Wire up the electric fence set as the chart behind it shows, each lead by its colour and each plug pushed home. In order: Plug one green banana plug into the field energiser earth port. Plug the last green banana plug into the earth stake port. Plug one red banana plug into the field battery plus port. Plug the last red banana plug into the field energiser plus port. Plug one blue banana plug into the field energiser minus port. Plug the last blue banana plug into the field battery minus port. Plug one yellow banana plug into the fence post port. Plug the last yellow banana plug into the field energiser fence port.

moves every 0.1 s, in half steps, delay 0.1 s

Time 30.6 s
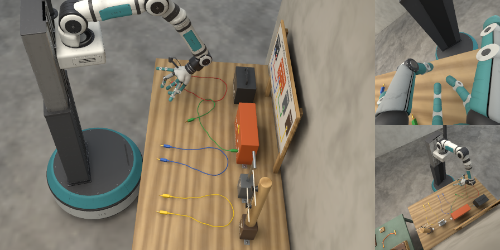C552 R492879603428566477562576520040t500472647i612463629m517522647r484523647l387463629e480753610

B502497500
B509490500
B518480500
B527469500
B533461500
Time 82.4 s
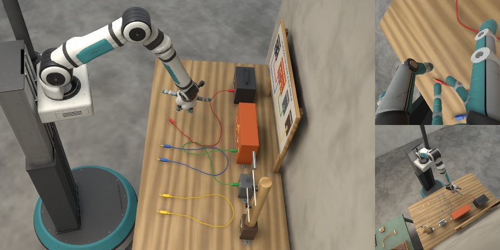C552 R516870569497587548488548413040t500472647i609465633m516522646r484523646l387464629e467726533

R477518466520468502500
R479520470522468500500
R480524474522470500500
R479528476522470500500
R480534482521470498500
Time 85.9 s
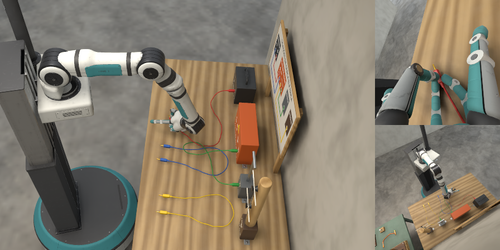C552 R501894565460566564535575445009t500493637i600468640m512510641r488509642l395466636e479763525

Rt500504499m491495496r509495496l506502504
Rt500504499i501500499m490495496r510495496l506502504
Rm490495496r510495496l507502504
Rt500503500i499500501r511495496l505502503
Rt500501500i496501502r511496496
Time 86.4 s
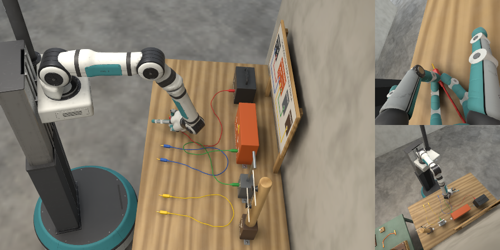C552 R501894565460566564535575445005t500496637i600468640m512506641r488506642l404468642e479762525

Rt500501499i496501502r511497495l503501501
R497492499i498500501
R497484499i497501502l503501501
R499474498i496501502l502501501
R500464500i497501501m489497495
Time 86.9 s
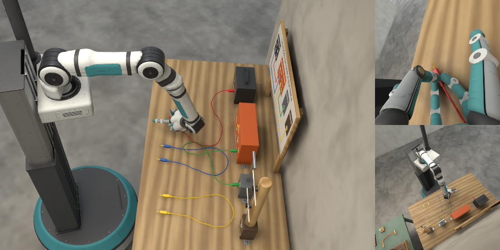C552 R501893565460566564535575445003t500497637i596469642m512505642r488505642l409470644e479761525

R500456500
R497456499i498501501
R497466499i496501502
R499478498
R499488498
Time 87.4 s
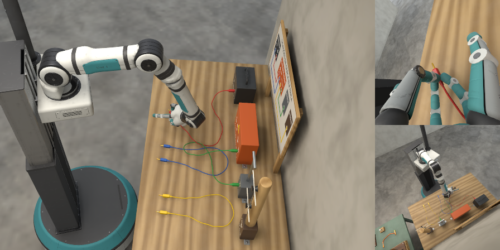C552 R501883565460566564535575444003t500497637i591470644m512505642r488505642l411471645e477752525

hold
hold
hold
R497490499496502502500
R500476500492504501500
R503462501485510500500t500500501
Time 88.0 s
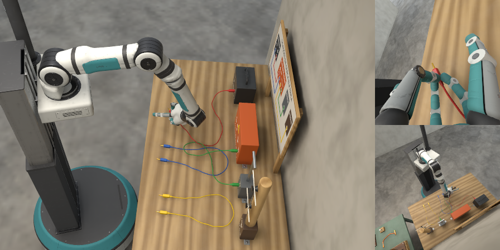C552 R501881565460566563534575444003t500497637i589471645m512505642r488505642l411471645e477750525

R506452500478518500500
R510452498474522500500
R514456496471524499500t500501499
R516462498473526498500
R519466499474526496500
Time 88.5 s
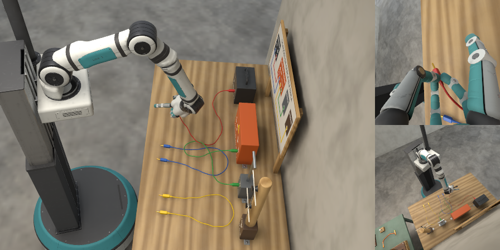C552 R504870565470578554524561425004t500497637i589471645m512505642r488505642l411471645e471733528

R521472498476528495500
R521474498478530494500
R520478496478530494500
R522480495480530493500
R523484497484532492500
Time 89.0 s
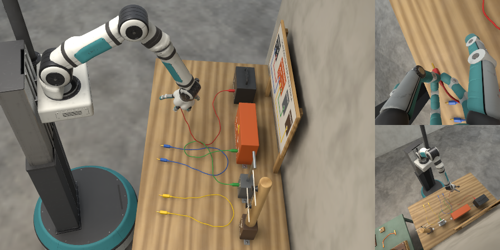C552 R510864564487590541503542409003t500497637i589471645m512505642r488505642l411471645e464721532

R523486497485534491500
R523490497485534491500
R524492496487532490500
R524494494489534489500
R524496496491534489500
